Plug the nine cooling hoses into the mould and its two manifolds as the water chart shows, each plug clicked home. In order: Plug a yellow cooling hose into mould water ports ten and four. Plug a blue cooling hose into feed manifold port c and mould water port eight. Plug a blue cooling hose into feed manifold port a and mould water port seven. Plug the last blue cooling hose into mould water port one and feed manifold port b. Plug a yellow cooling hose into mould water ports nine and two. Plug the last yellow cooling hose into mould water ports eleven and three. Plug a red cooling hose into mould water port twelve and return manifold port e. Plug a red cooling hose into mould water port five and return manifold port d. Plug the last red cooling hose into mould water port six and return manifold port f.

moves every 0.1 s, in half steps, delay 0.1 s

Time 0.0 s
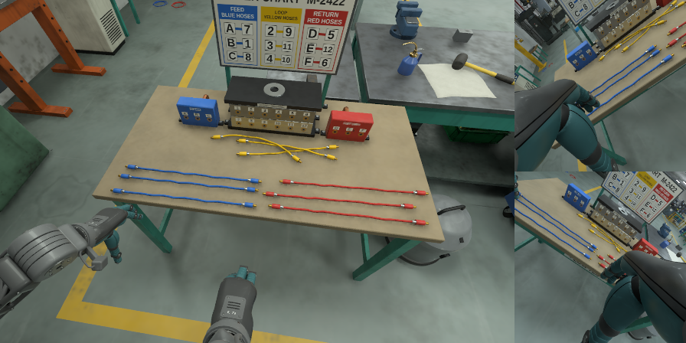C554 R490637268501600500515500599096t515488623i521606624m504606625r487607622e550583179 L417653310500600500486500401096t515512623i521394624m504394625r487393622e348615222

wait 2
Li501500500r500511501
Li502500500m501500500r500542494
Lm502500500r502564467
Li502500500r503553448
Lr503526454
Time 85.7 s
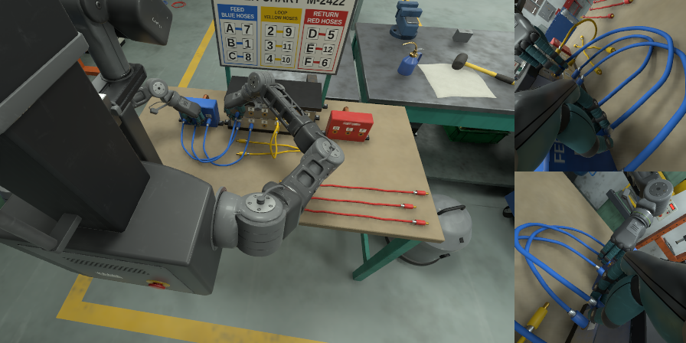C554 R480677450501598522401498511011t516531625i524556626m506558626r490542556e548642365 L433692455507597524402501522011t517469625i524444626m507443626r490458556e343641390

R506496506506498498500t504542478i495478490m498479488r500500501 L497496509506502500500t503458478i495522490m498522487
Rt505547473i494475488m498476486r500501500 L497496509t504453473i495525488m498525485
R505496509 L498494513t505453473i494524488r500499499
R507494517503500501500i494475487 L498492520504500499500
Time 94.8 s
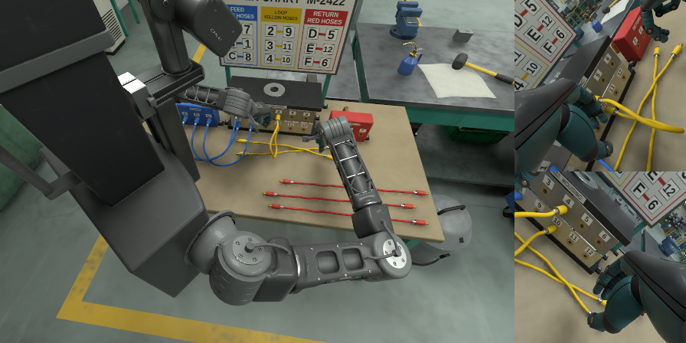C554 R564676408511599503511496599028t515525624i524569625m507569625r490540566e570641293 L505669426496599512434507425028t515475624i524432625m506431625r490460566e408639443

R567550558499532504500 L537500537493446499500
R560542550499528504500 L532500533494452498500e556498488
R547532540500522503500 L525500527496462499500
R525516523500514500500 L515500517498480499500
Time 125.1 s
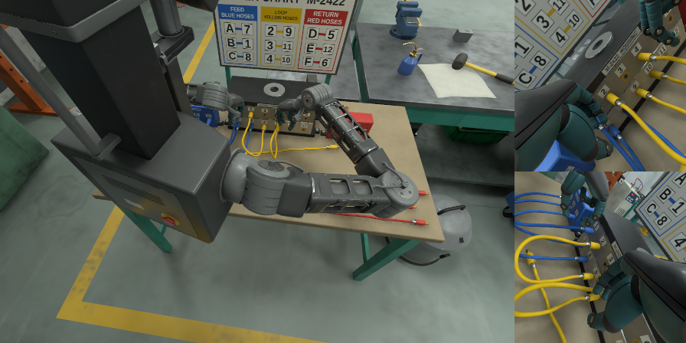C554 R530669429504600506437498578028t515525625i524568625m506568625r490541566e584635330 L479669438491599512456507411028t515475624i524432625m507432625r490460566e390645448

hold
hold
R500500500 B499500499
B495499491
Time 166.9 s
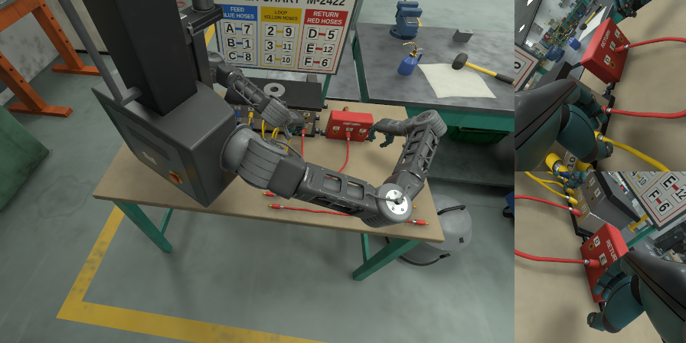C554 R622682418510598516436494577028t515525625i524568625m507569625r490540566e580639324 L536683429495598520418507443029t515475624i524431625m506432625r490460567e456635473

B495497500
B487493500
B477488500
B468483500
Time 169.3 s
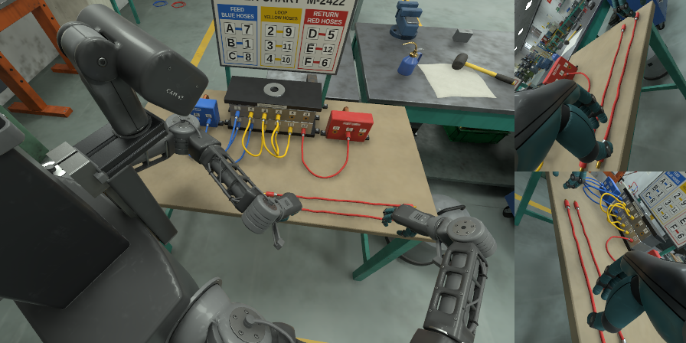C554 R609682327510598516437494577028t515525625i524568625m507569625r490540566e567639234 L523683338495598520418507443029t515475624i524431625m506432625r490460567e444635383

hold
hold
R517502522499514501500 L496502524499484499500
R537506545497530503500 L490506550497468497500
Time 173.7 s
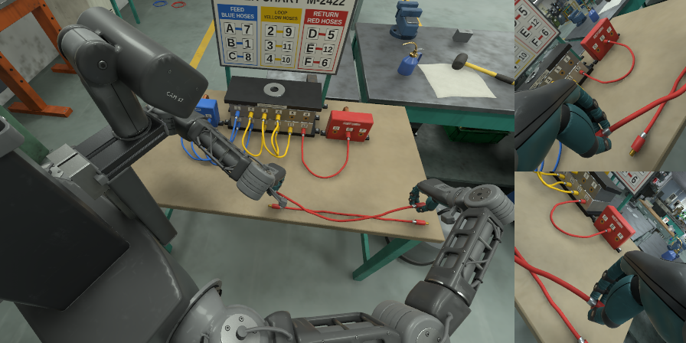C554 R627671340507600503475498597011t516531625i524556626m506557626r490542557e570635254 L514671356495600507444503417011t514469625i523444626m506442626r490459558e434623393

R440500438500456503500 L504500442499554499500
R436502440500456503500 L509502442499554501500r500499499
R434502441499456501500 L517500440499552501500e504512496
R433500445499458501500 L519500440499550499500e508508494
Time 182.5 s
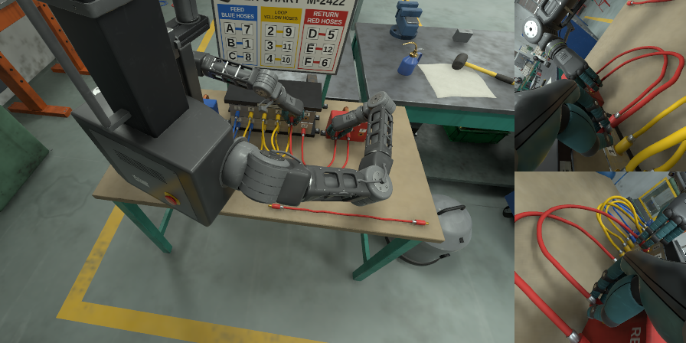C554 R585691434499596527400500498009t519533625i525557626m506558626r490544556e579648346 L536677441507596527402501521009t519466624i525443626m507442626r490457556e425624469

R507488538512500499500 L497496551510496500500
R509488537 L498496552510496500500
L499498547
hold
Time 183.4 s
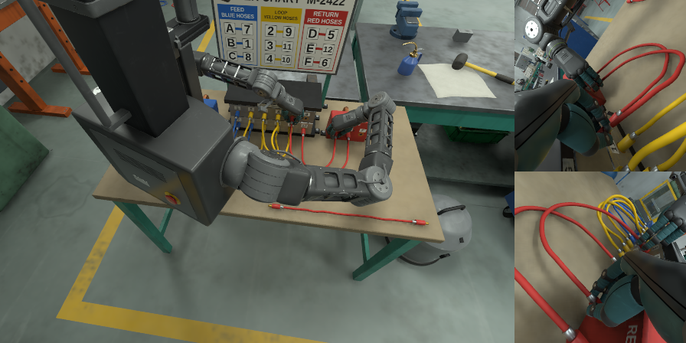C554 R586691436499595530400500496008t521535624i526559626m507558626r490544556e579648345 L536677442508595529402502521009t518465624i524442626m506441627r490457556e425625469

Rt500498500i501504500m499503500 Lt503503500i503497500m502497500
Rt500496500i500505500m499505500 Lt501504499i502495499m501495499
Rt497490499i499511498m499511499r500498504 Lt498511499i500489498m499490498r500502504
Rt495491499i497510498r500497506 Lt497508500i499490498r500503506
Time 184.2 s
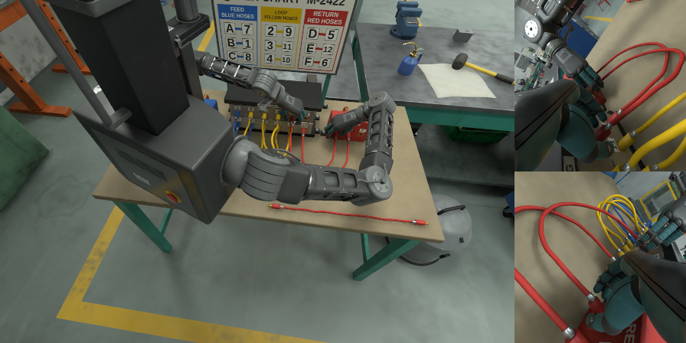C554 R586691436499595530400500497031t516524624i524571625m506570625r490540564e579648345 L536677442508595529402502521031t516476624i524429625m506430625r490460563e425625469

hold
R500496497 L500496497500498500500r500499504
R505474483498506501500 L496472482499494498500
R514454469498514501500 L491452469499484498500
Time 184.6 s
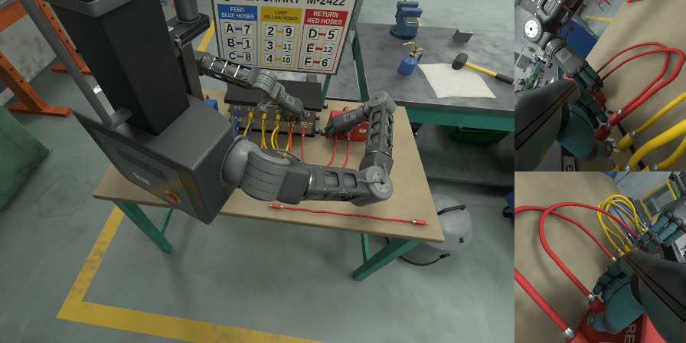C554 R586690436499595530400500497028t515525624i524569626m506568625r490540566e579648344 L536676442508595530402502521028t515475624i524431626m506431625r490460569e425625469

R533462464497528502500e514476450 L486460470496468498500r500500498
R548482470495542507500e512478450 L484482477493454495500r500500497
R554494475493550508500 L482496484493446495500r500500497e521502491
R555496477495550507500 L482500486493446495500e524504489
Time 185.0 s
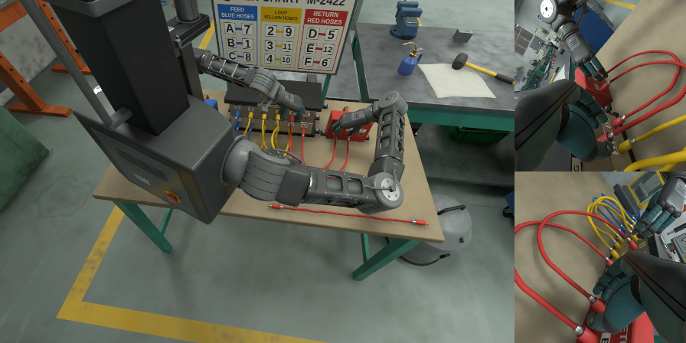C554 R592683429503596528401498516028t515525624i524569626m506568625r490540566e582644335 L533669437504596528400505500028t515474624i524431626m506431625r490459568e427623469

R555496477495550507500 L484500487493446495500e530502486
R558498477495552507500 L483502485493446495500e533506484
R557500478495552507500 L482500486495444497500e532514482
R557496478494550505500 L483500488495444497500e535512480
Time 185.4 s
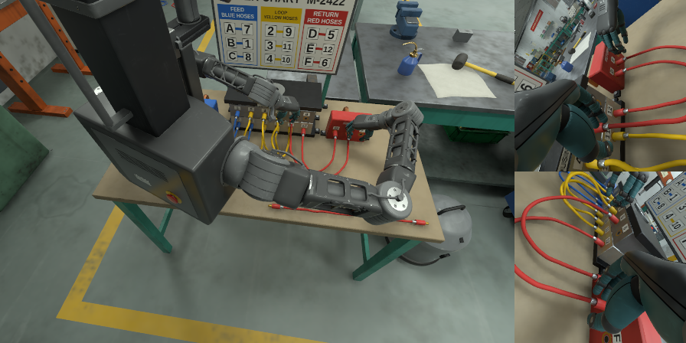C554 R604683424507597522415495552028t515525624i524569626m506568625r490540566e583641326 L529669434498597524408508460028t515474624i524431626m506431625r490459567e432624466

R555498477494550505500 L483502488493446495500
R554498478495548507500 L483502488493448495500
R546498481497542505500 L484498490495454497500
R537500486497534502500 L488500491496464498500e525498483
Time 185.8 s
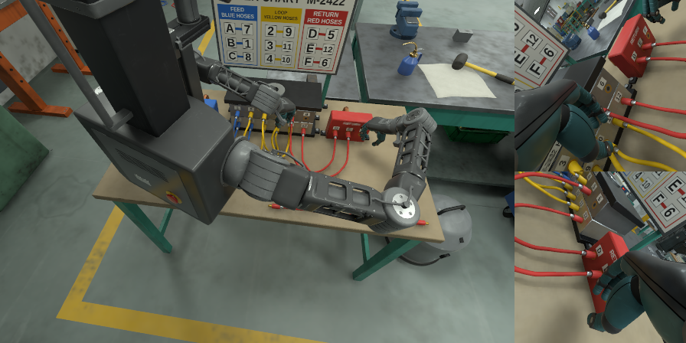C554 R616682419510598515439494579028t515525624i524569626m506568625r490540566e583638320 L525669431494598517431508428028t515474624i524431626m506431625r490459567e439627462

R522498493498520501500 L493500495497478500500e514488492
hold
hold
hold
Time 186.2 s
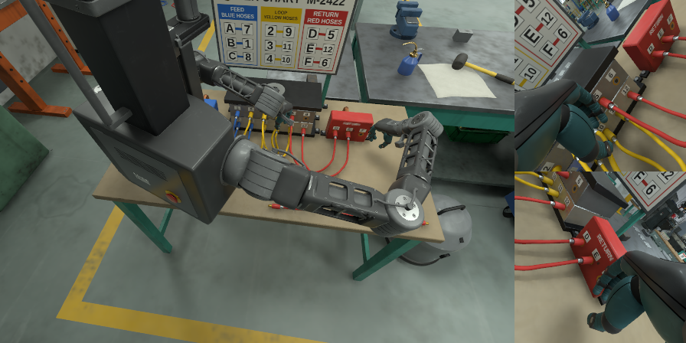C554 R621682417510599512453494588028t515525624i524569626m506568625r490540566e583636317 L523669430492599514446507416028t515474624i524431626m506431625r490459567e442627460

hold
hold
R499500498
hold
hold
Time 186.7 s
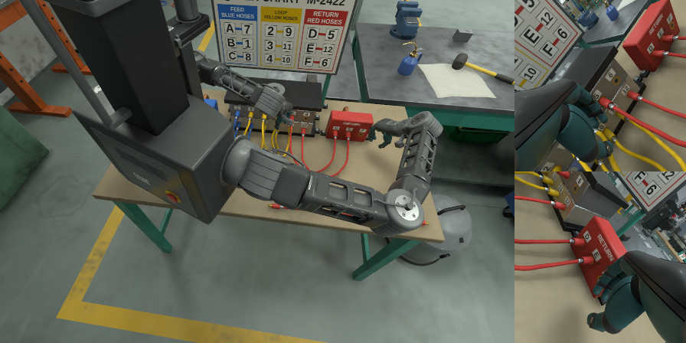C554 R621682417510599512453494588028t515525624i524569626m506568625r490540566e583636317 L523669430492599514445507417028t515474624i524431626m506431625r490459567e442627460

R502500499
hold
hold
B497499499
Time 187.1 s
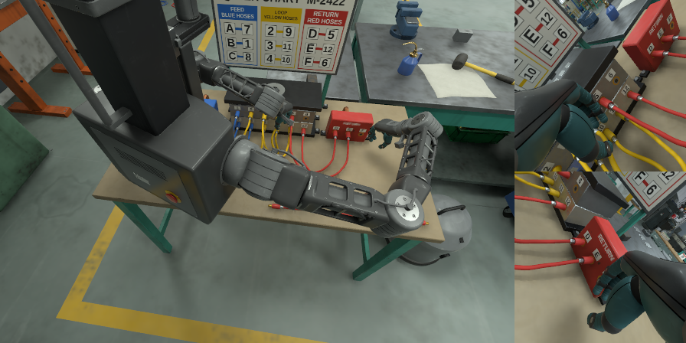C554 R621682417510599512453494588028t515525624i524569626m506568625r490540566e583635317 L523669430492599514445507417028t515474624i524431626m506431625r490459567e442627460

B490496498
B480492496
B469488493
B459484491
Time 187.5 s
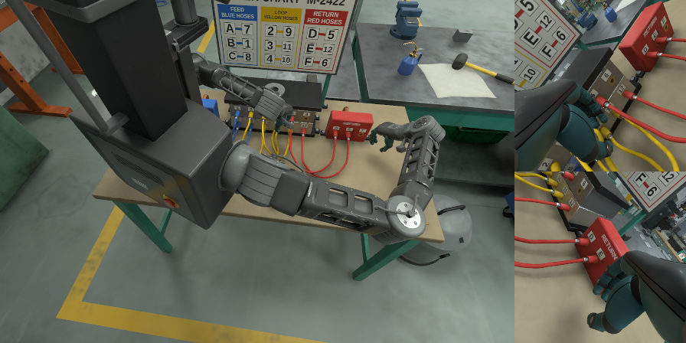C554 R621682410510599512453494588028t515525624i524569626m506568625r490540566e582635312 L523669424492599514445507417028t515474624i524431626m506431625r490459567e442627456

B451481489
B445478488
B441475486
B439473486
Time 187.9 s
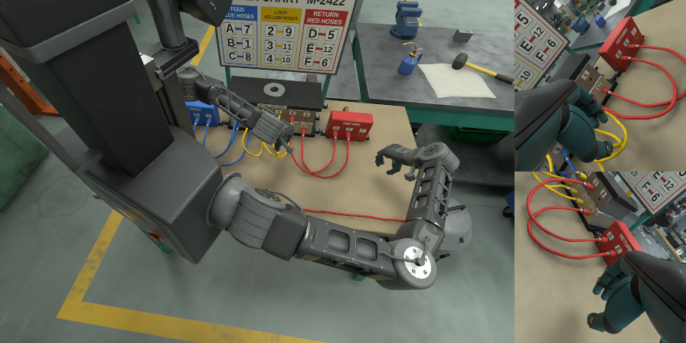C554 R619682381511599512456494590028t515525624i524569626m506568625r490540566e577635287 L522669398492599514442507419028t515474624i524431626m506431625r490459567e443627435

B438472486
B439473486
B442474486
B448475488
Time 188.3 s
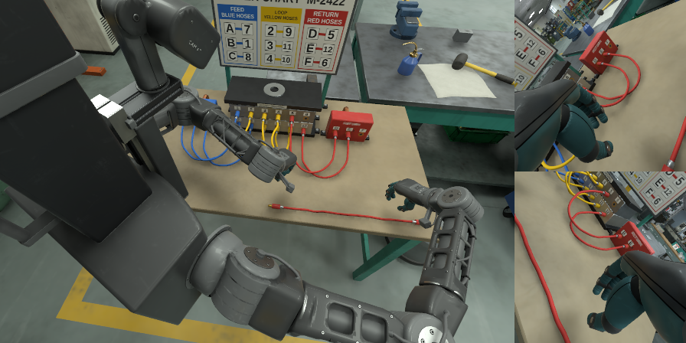C554 R618682345511599511460494592028t515525624i524569626m506568625r490540566e572635253 L521669366493599514438507421028t515474624i524431626m506431625r490459567e443627407

B455477489
B462481491
B471485493
B481490496
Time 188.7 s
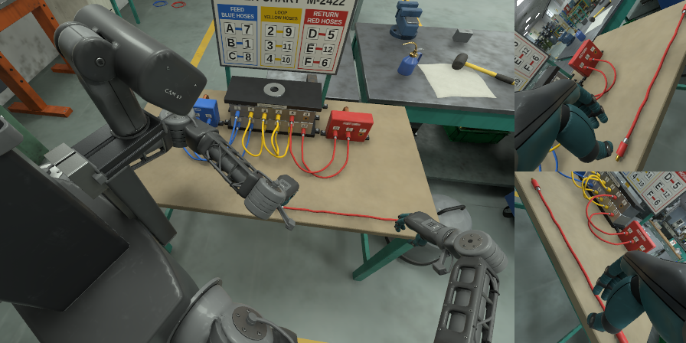C554 R616682319512599511463494593028t515525624i524569626m506568625r490540566e567635227 L521669343493599514436507423028t515474624i524431626m506431625r490459567e443627384

B491495498
hold
hold
hold
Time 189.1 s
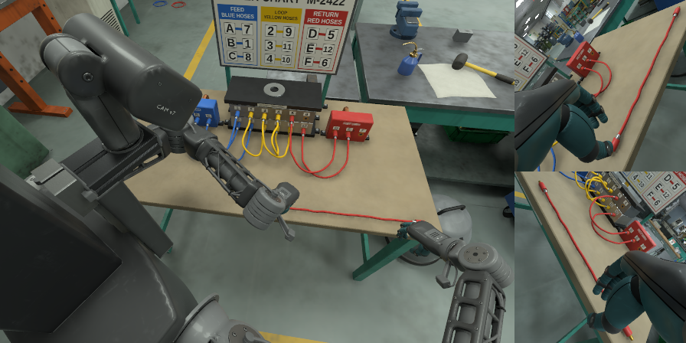C554 R616682314512599511463494593028t515525624i524569626m506568625r490540566e566635220 L520669339493599515436507424028t515474624i524431626m506431625r490459567e444627378

hold
hold
hold
hold
hold
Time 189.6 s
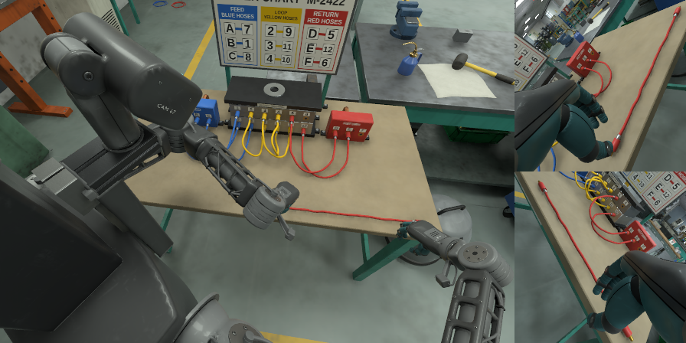C554 R616682315511599511463494593028t515525624i524569626m506568625r490540566e566635220 L520669339493599515436507424028t515474624i524431626m506431625r490459567e444627379

R523504525499512501500 L501514518499488499500e497496503
R547508552497524503500 L501530538497474497500e494492506
R564510578497534506500 L502542558494462497500e496500504
R574512588497540506500 L502548566494456497500e490522504
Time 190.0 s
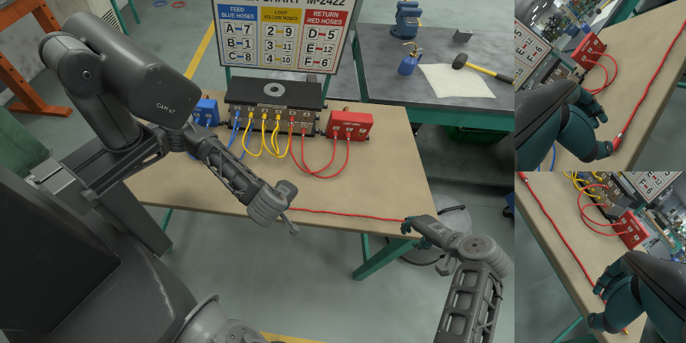C554 R622683321511599508474495596028t515525624i524569626m506568625r490540566e567638226 L521673344493599512446507416028t515474624i524431626m506431625r490459567e443626379

R577514590496544504500 L502550566494454497500e492534500
R577512588496542504500 L502550564496456496500e493532499
R567510578497536503500 L502544555496462496500
R551506562496530501500 L500534542497470497500
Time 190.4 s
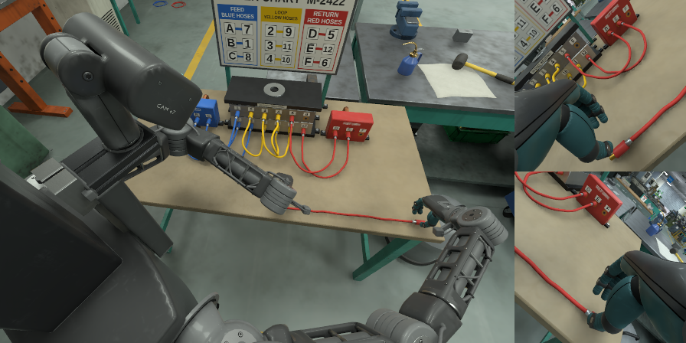C554 R638686339507600503504497600028t515525624i524569626m506568625r490540566e568640253 L521684357492600506476504403028t515474624i524431626m506431625r490459567e441631379

R530504535497518500500 L500518523499482499500
hold
hold
L500500497
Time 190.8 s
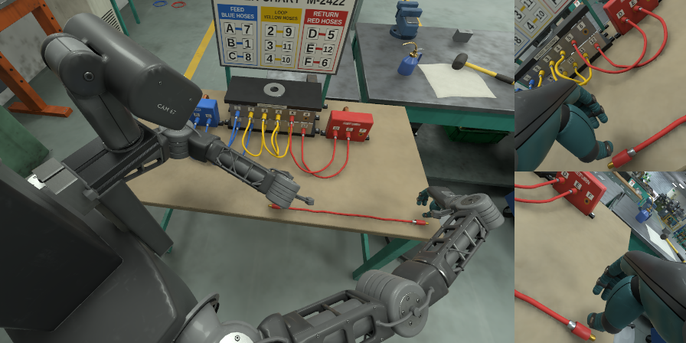C554 R643687345506600501515498599028t515525624i524569626m506568625r490540566e566634270 L521687361493600504487503401028t515474624i524431626m506431625r490459567e441635379

hold
hold
R501500501
L501500501
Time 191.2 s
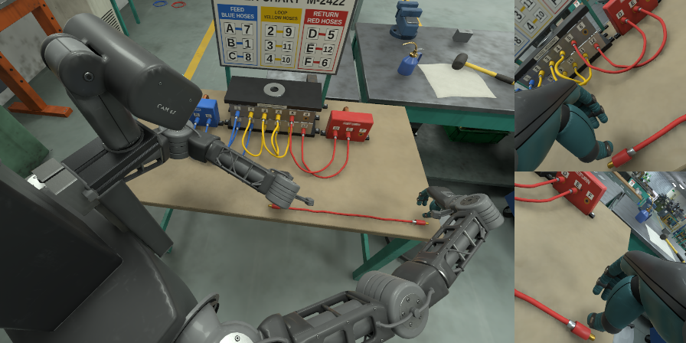C554 R643687345507600501515498599028t515525624i524569626m506568625r490540566e566635269 L521687361493600504486503401028t515474624i524431626m506431625r490459567e441634379

R500500503
hold
hold
hold
R499526484 L499526484
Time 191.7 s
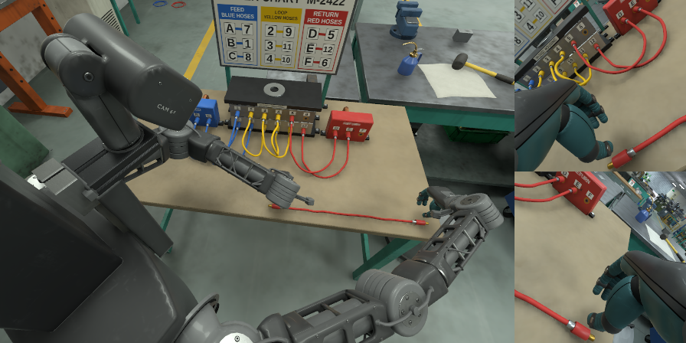C554 R643687345507600501515498599028t515525624i524569626m506568625r490540566e566634270 L521687362493600504486503401028t515474624i524431626m506431625r490459567e441634379

R497552472 L499552470
R497566469 L497564469
R497560483500498500500 L497558483e503522489
R499548496 L499544496
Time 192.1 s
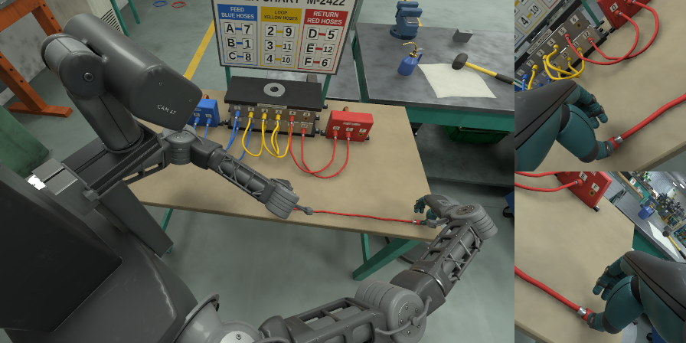C554 R643696341507600501515498599028t515525624i524569626m506568625r490540566e566639266 L521696357493600504486503401028t515474624i524431626m506431625r490459567e442639376

R499534501t500504500i500494500m500495500 L500530500t500497500i500507499m500505500
R500518497 L499516499499500501500
Ri500493500m500495500 Li500506500m500505500
Rt498505500i500493500m500495500 Lt501497501i500505500m500505500
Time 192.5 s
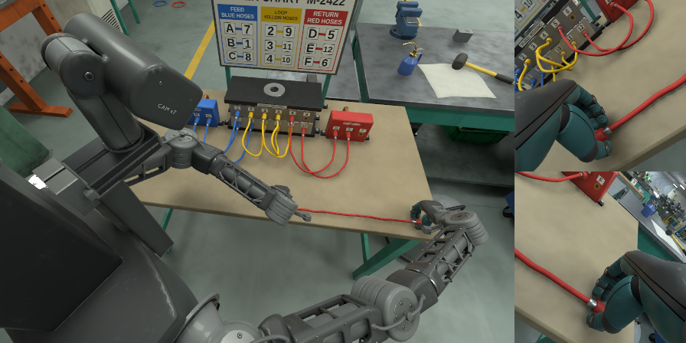C554 R643701340507600501514498599024t517526624i524564626m506565625r490540566e565641268 L521702356493600504486503401023t514473624i524436625m506435625r490459567e442641375

Ri500493500m500495500 Li500504500m500505500
Rt498505500i500492499m500495500 Lt501496500i500505500m500505500
Rt499506500i500492499m500494500 L494508500t501494500i500505500m500505500
Rt500502499m500499499 Lt501493500i500505500m500503500
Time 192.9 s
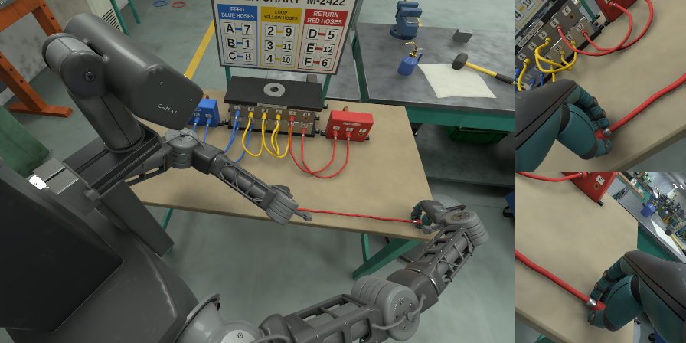C554 R643701341507600501514498599015t515528625i524558626m506559626r490540566e565641268 L521702356493600503486502401016t514472625i524441625m506440626r490459567e442642375

Rt500506498i499497499m500497498 Lt501498500i500506500m500500499
Rt501512496i498495497m500495496r500500497 Lt501495499i499502500m500503499
Rt501517495i498495497m500493497 Lt502489497i499503498m500506498r500500498
Rt502516496r500500497 Lt502483495i498505497m499508497r500500497
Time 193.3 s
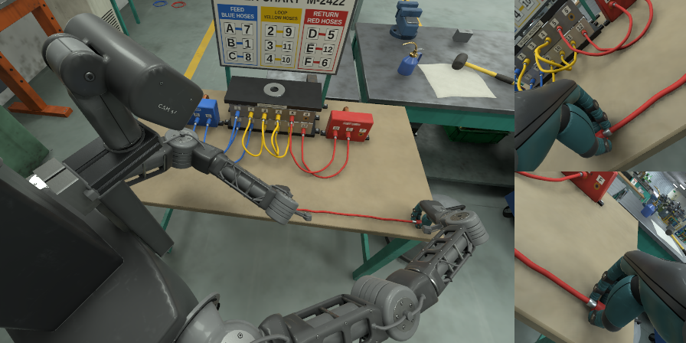C554 R643702341507600501514498599012t515529624i524555626m506558625r490540565e565641268 L521702356493600503486502401013t514471625i524445626m506441625r490459567e442642375

R494506497i499494498r500500497 L496502501t503482495i498506497
R492468500 L500464503t503482495i498507498m499508497r500500497
R490424499500498500500 L503422497501504499500r500500497
R487392482501484499500t501514496m499493497r500501497 L503394475501518499500t502483495i499508497m500508496e506436517
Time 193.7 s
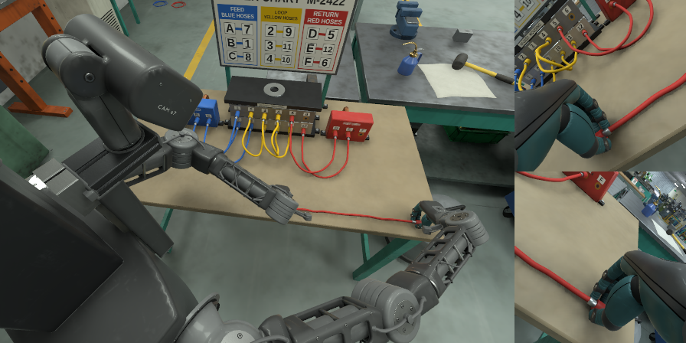C554 R642700340507600501514498599011t515531624i524556626m507558625r490540561e565641266 L521700356492600503486502401011t514469625i523444625m506442626r490459564e443641375

R482390459500466500500 L497392449501532499500t502483495m500509496r500500497e509400520
R469406438500452500500 L489404424500546500500e509396514
R460422429500444503500r500501498 L483422412499552501500e506426506
R453446422500442503500e510482448 L486446407499556501500r500499497
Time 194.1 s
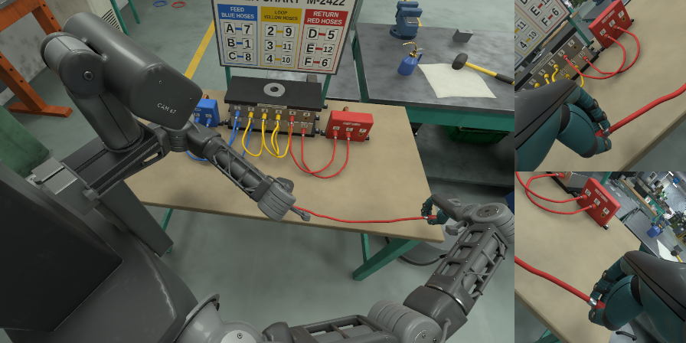C554 R638678333508600502493498600011t516531624i524556626m506558625r490541558e569636254 L520678347495600505466503406011t514469625i524444625m506442626r490459560e444623379

R450464425500440503500e503486449 L491466407500558500500
R446486424499440501500r500501499e500494449 L497486407500558500500
R439496425500440503500 L503496407499556501500r500499498e517514483
R435502424500440503500 L508500407499556501500e520516480
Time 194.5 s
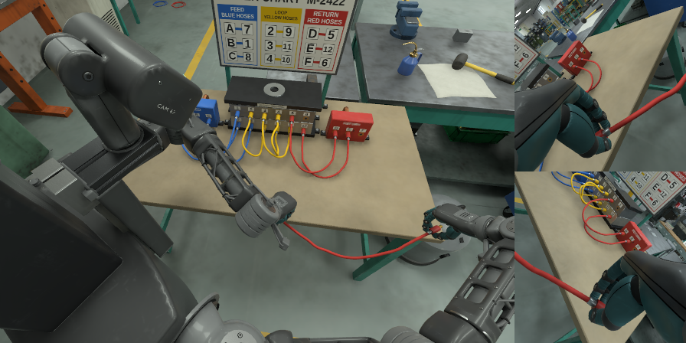C554 R627670318506600505452499588011t516531624i524556626m506558625r490542557e570634243 L518670327497600507430503428011t514469625i524444625m506442626r490458557e445617378

R433502425500442503500 L513500408497554500500
R439500436500450503500 L513498425499546499500
R452500452500460503500 L510500442499536499500
R472500475499478501500 L507500467500520500500
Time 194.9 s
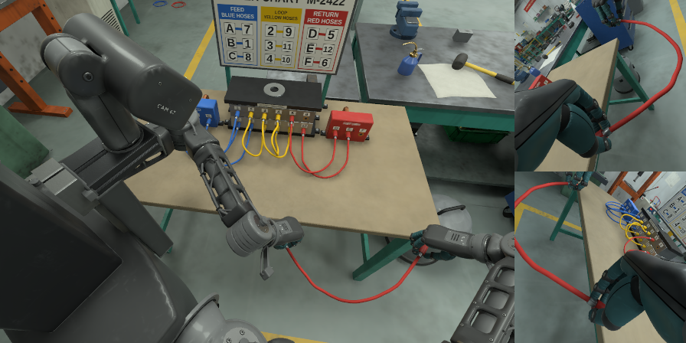C554 R614670303503600506422498562011t516531624i524556626m506558625r490543556e569634230 L521670309499600507409502459011t514469625i524444625m506442626r490457556e450619374

R490500490499492501500
hold
L499500501499500499500
hold
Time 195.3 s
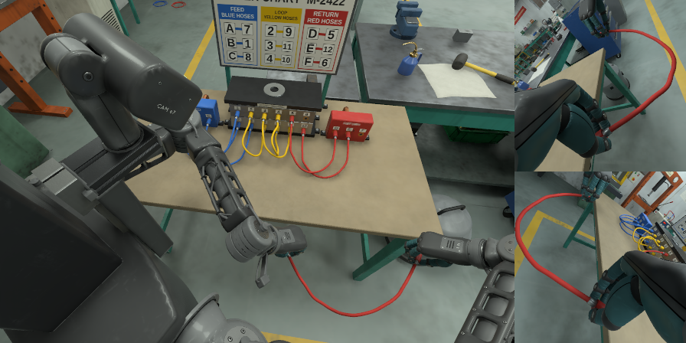C554 R610670299502600506416498554011t516531624i524556626m506558625r490543556e568634227 L522670305500600508405502468011t514469625i524444625m506442626r490457556e451619372

hold
hold
L501500501
B502501500
B507504500
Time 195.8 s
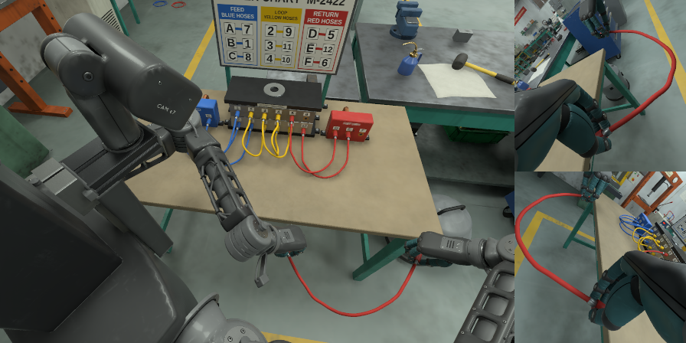C554 R610670299501600506416498554011t516531624i524556626m506558625r490543556e568634228 L522670305500600507405502468011t514469625i524444625m506442626r490457556e451619373

B516509500
B525513500
B533517500
B539521500
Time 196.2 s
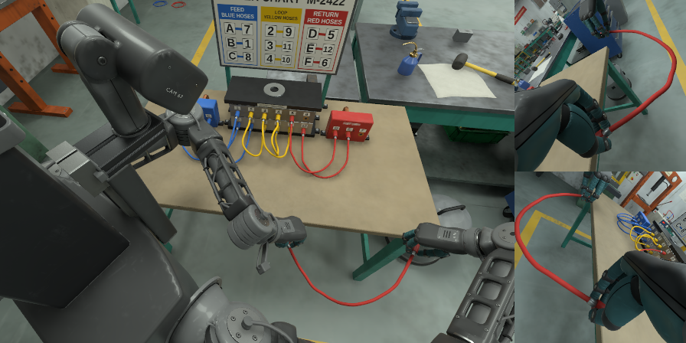C554 R611670308501600506416498554011t516531624i524556626m506558625r490543556e569634234 L523670313500600507405502468011t514469625i524444625m506442626r490457556e452619379

B546525500
B551527500
B556530500
B559532500
